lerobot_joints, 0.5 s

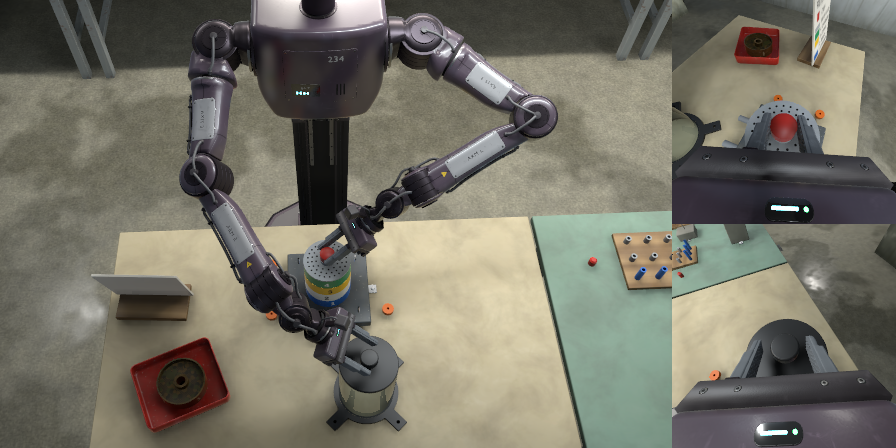R joints 68 8 -68 42 -51 10 -140, 678 80 222, 23 73 -64, 95 -30 0, 60. L joints 68 56 -103 121 -17 -9 -118, 404 2 196, 24 -74 -63, -95 -31 0, 34. Torso joints 810. Base. Camera 1251 -11 1643, -54 2 -84, 4 100 0
{"right_j1.pos": 68.0, "right_j2.pos": 8.2, "right_j3.pos": -68.4, "right_j4.pos": 42.2, "right_j5.pos": -50.6, "right_j6.pos": 9.9, "right_j7.pos": -139.7, "right_grip.pos": 54, "left_j1.pos": 67.7, "left_j2.pos": 55.7, "left_j3.pos": -103.4, "left_j4.pos": 120.8, "left_j5.pos": -16.9, "left_j6.pos": -9.2, "left_j7.pos": -117.7, "left_grip.pos": 31, "t1.pos": 810.3, "forward.pos": 0.0, "left.pos": 0.0, "turn_left.pos": 0.0}

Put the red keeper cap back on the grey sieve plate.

{"right_j1.pos": 68.6, "right_j2.pos": 5.4, "right_j3.pos": -69.8, "right_j4.pos": 37.0, "right_j5.pos": -49.8, "right_j6.pos": 12.0, "right_j7.pos": -140.9, "right_grip.pos": 54, "left_j1.pos": 66.5, "left_j2.pos": 54.0, "left_j3.pos": -104.0, "left_j4.pos": 118.3, "left_j5.pos": -16.5, "left_j6.pos": -9.2, "left_j7.pos": -118.4, "left_grip.pos": 0, "t1.pos": 808.8, "forward.pos": 0.0, "left.pos": 0.0, "turn_left.pos": 0.0}
